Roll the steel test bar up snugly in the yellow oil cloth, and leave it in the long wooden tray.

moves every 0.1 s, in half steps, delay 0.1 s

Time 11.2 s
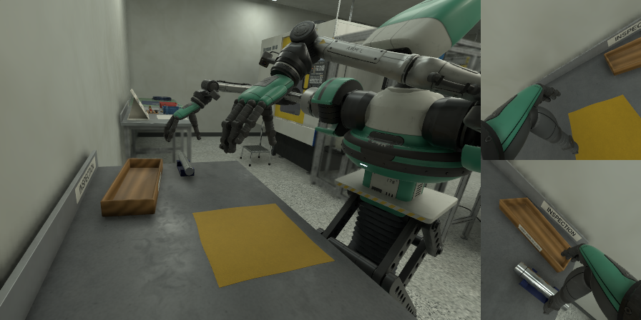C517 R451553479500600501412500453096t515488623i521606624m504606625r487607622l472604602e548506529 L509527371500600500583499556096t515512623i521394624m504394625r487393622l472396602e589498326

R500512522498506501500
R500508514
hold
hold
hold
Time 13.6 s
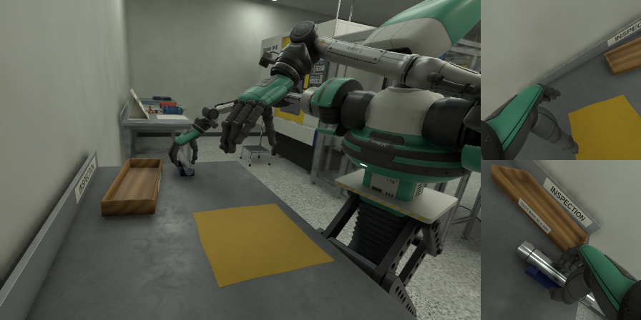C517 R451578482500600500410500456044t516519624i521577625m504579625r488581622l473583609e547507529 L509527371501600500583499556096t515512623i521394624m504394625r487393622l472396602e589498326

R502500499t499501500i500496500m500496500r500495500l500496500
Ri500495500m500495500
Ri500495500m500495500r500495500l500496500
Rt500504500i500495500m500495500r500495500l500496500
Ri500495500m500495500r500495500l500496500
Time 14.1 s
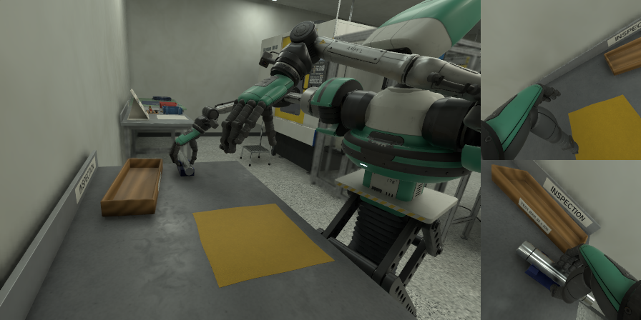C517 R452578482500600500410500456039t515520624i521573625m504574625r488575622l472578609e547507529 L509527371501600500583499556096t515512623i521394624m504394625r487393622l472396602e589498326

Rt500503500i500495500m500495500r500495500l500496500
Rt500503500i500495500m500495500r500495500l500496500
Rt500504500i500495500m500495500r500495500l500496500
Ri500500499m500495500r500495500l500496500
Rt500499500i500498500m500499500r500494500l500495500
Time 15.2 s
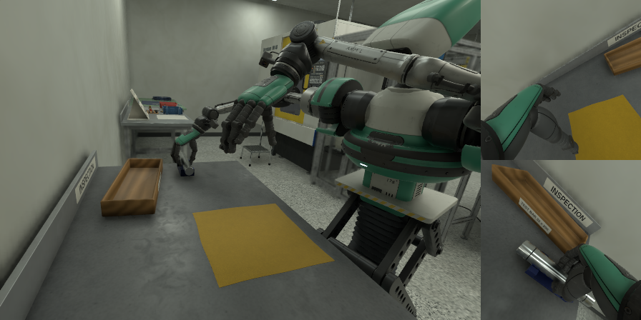C517 R452579482500600500410500455026t515526624i521567625m504566625r488565622l472563610e547507529 L509527371501600500583499556096t515512623i521394624m504394625r487393622l472396602e589498326

hold
Rm501491497
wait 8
R500492500
R500482500
R500466500500500500500
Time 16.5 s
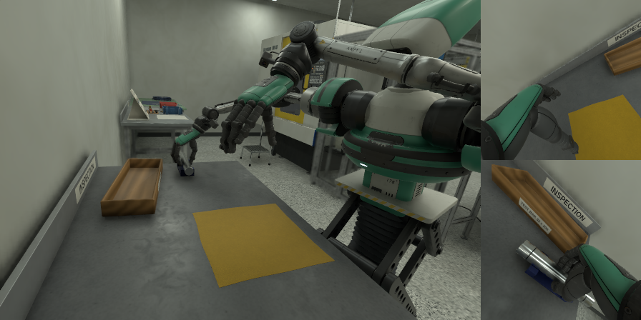C517 R452578482501600500410500455026t516526624i521567625m504566625r488565622l472563610e547507529 L508527371501600500583499556096t515512623i521394624m504394625r487393622l472396602e589498326

R502444499e512500507
R502426499
R503414498
R503430501
R501456497
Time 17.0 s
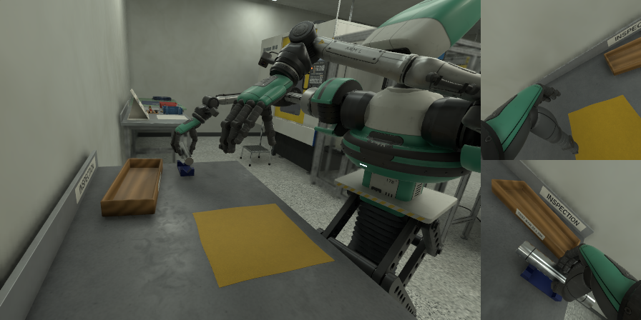C517 R451564482500600500410500456026t516525624i521567626m504566625r488565621l472563610e549506530 L508527371501600500583499556096t515512623i521394624m504394625r487393622l472396602e589498326

Rt501532488r500496499
hold
hold
hold
hold
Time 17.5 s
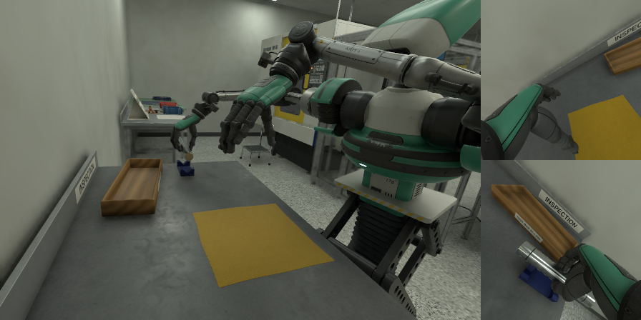C517 R451563482500600500410500455026t516525624i521567626m504566625r488565621l472563610e549506530 L508527371501600500583499556096t515512623i521394624m504394625r487393622l472396602e589498326

R506488498
hold
hold
hold
B500503498
B498512491
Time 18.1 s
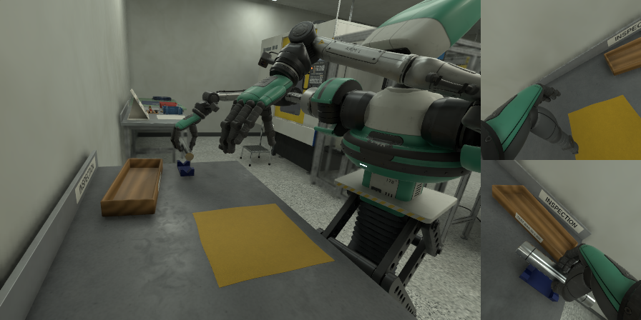C517 R452563482500600500410500456026t516525624i521567626m504566625r488565621l472563610e549506530 L508527371501600500583499556096t515512623i521394624m504394625r487393622l472396602e589498326

B497526481
B495539471
L515494490 B495549464
R511482491 B494555459
B494558458
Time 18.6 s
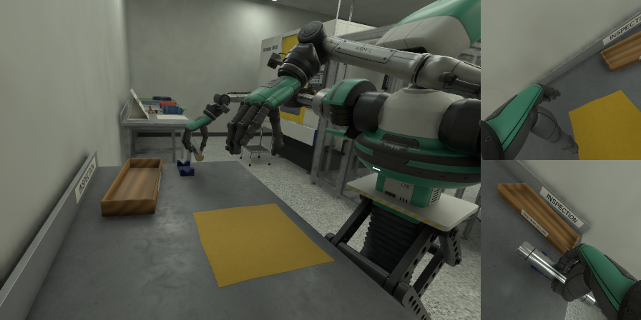C517 R471563484500600500406500465026t516525624i521567626m504566625r488565621l472563610e572506521 L516527367501600500588499547096t515512623i521394624m504394625r487393622l472396602e591498314

Rt500532488 B494556459
B494549463
B495540470
B497527479
B499514490
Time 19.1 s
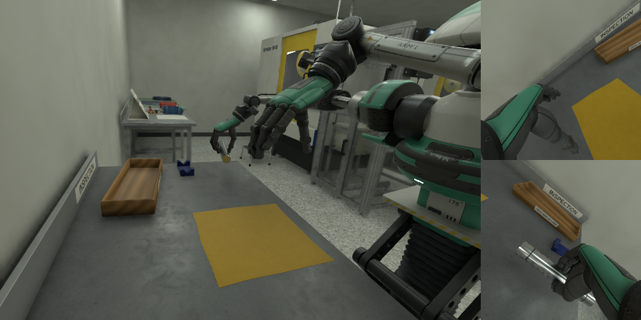C517 R492563482500600500403500475026t515525624i521567626m504566625r488565622l472563610e599506508 L525527361500600500593499537096t515512623i521394624m504394625r487393622l472396602e593498300

hold
hold
hold
hold
hold
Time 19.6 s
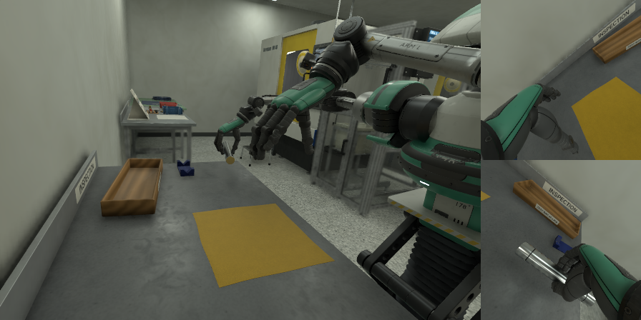C517 R493564484500600500403500476026t515525624i521567626m504566625r488565622l472563610e599506508 L524527362501600500593499536096t515512623i521394624m504394625r487393622l472396602e593498300

hold
hold
hold
hold
hold
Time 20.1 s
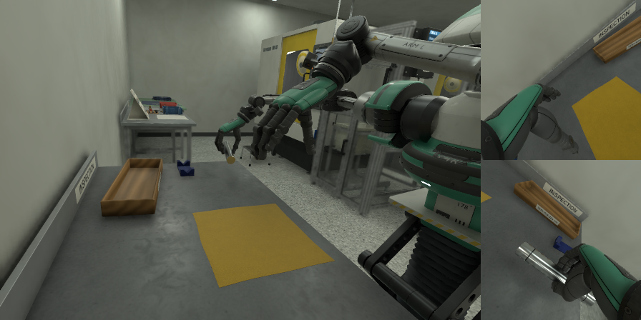C517 R494564483500600500403500476026t515525624i521567626m504566625r488565622l472563610e599506508 L524527362501600500593499536096t515512623i521394624m504394625r487393622l472396602e593498300

R517490453500498500500 L532528486501512502500t500496501i500504501m500504500r500505500l500503502
R528492407500494500500 L558560476501524502500t500493501i500507501m500508500r500508500l500505503
R535494376500492500500 L576580466501530502500t500493501i500507501m500501500r500506500
R532492378500492500500 L575578465499532503500t500491502i500504501m500504500r500507500l500505503
R534496381498492501500 L573580469498532501500t500498500i500502500r500502500l500501501e561542429
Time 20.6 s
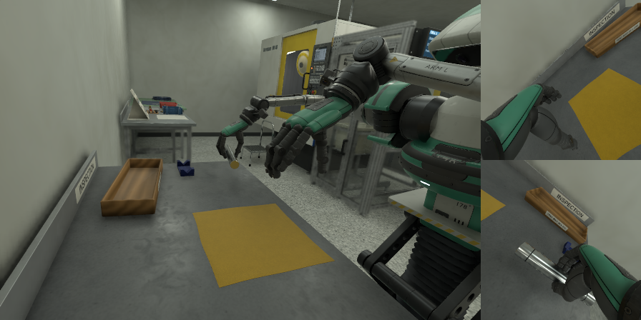C517 R498564466500600500404500473026t514525624i521567626m504566625r488565622l472563610e598506507 L535539357499600500598501521090t515505624i521402625m504398625r488400622l472400605e601507286

R534498384497494499500 L571580473500532500500t500494500i500507500m500509500r500506500l501505502
R533496387497494499500 L572578474500530500500t500492499i500510499m500512500r500510500l501508503
R531494384499492498500 L569572474501528502500t500490500i500510500m500512500r500512500l500511503
R533494383500492500500 L547546481501518502500t500498500i500501500m500501500r500505500l499503501
R533496383498492501500 L521518491t500488500i500506500m500503500r500504500l499502500
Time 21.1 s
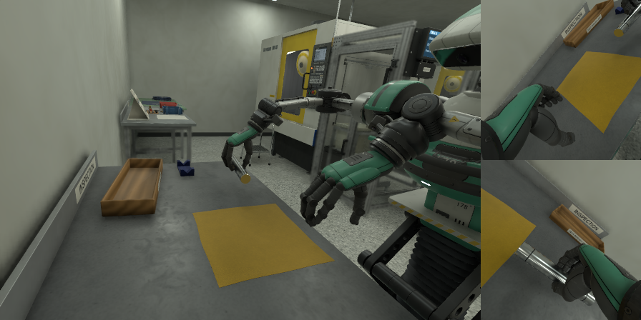C517 R507565434501600499406500466026t514525624i521567626m504566625r488565622l472563610e589510504 L552559350497600500600503494066t515494625i521413626m504412625r488414622l473415610e617517272

R534498384498494501500 Lt499500500i500502500l499496499
R532498385497494499500t503532488 Lt500498500i500504500m500505500l500499499
R532496385497492499500e430530453 Lt500497500i500502500m500501500l500498499
R534496384500492500500 L503498498t501483498i500509499m500503499l500500499
R533494383500492500500 Lt500500499i500501500m500501500l499498499
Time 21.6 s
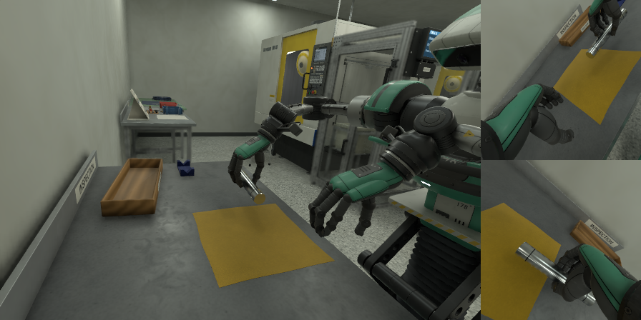C517 R514567405501600498408500461026t515525624i521567626m504566625r488565622l472563610e572518494 L552559350498600500600502494054t515485625i521419625m504415625r488416622l474417611e617517272

R532498385498492501500 Li500498500m500502500
R529506402498494501500
R525520421497496499500
R515536454
R507550478500498500500
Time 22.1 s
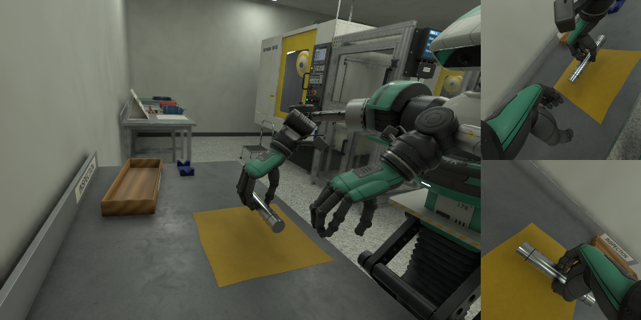C517 R520572382502600497410500457026t515525624i521567626m504566625r488565622l472563610e560526480 L553559350498600500600502494058t515490624i521417625m504416625r488416622l473418611e618517272

R502548496
R503544501t501524492i499486495m500493497r500497499e502508499
R501526502t500509498i500495499m500498499r500499500
R503510501t500499500i500501500m500501500r500501500l500501500
Rt500499500i500501500r500502500l500502500
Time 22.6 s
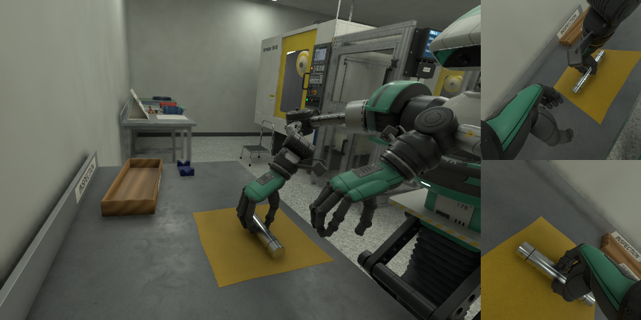C517 R520582382501600497410500456028t515524624i521567626m504567625r488565622l472563610e560529479 L553559350498600500600502494058t515490624i521417625m504416625r488416622l473418611e618517272

Rt500499500i500502500m500502500r500502500l500503500
Rt500498500i500502500m500502500r500503500l500503500
R501502502t500495500i500505500m500506500r500506500l500507500
Rt500494500i500507500m500507500r500508500l501511500
Rt500496500i500505500l500510500
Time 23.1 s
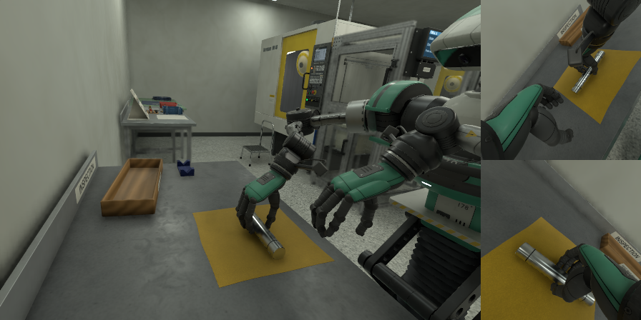C517 R521582382501600497410500456037t515520624i521572626m504571625r487571622l472569610e560529479 L553559350498600500600502494058t515490624i521417625m504416625r488416622l473418611e618517272

Rt500499500i500502500r500504500
hold
hold
R500496500
R501480502
R503460501
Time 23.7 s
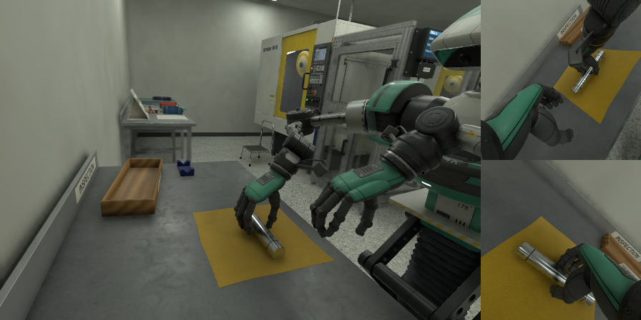C517 R521580382501600497410500456043t515518624i521576626m504575625r487576622l472578610e560529479 L553559350498600500600502494058t515490624i521417625m504416625r488416622l473418611e618517272

R504448502500498500500
R506448508500496500500t500498500i500502500m500502500r500502500l500502500 L498502504
R509464532501490502500 L489512524
R515486555501482502500 L482524545e456506531
R517504573501478502500t500498500i500502500m500503500r500503500l500503500 L478532560
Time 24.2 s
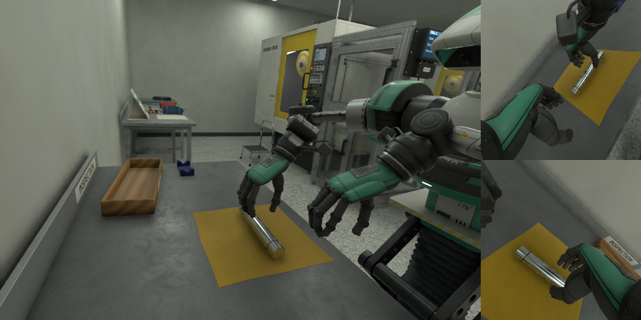C517 R523572389500600498414499448046t515516624i521578626m504577625r487578622l472579610e564524485 L550562356498600501600502494058t515490624i521417625m504417625r488416622l473418611e613518275

R516508578499476503500t500498500m500502500r500502500 L478532558
R517510580501474502500t500496500i500504500m500504500r500504500l501504500 L484536544
R519510579501474502500t500498500i500502500m500501500r500502500l501502500 L490540528
R520510578501474502500t500496500i500504500m500504500r500504500l500504500 L496546512
R517510573501478502500 L499544503
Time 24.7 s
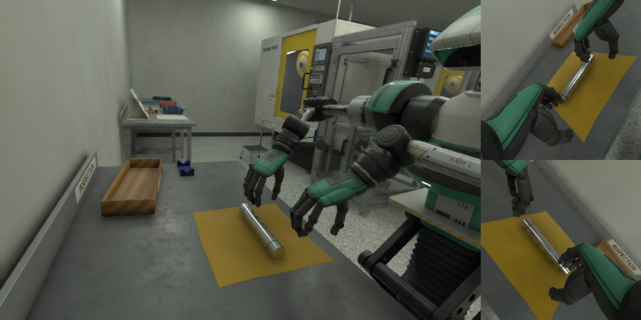C517 R527574407499600498426498432053t515513624i521581626m504581625r487582622l473584610e582515501 L547571364498600500600502494058t515490624i521417625m504417625r488416622l473418611e605523282

R510506548501486502500 L500528500
hold
R501500502 L500502500
hold
hold
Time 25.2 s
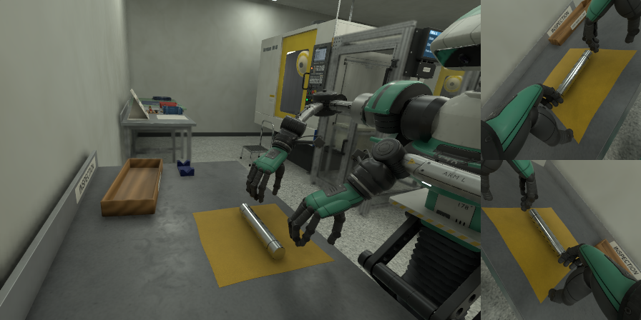C517 R528575413498600498431497428058t515511624i521583626m504583625r487584622l472586610e588511504 L547575364498600500600502494058t515490624i521417625m504417625r488416622l473418611e606525282

hold
hold
R498502501 L500496500
hold
hold
R501500502
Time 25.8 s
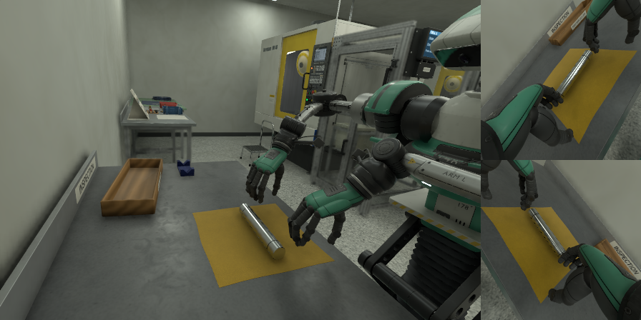C517 R528575414498600498431497428058t515511624i521583626m504583625r487584622l472586610e588511504 L547575364498600500600503494058t515490624i521417625m504417625r488416622l473418611e606525282

hold
hold
R503514498 L502516499
R506530498500498500500 L502534499e503508501
R506538498 L502542499
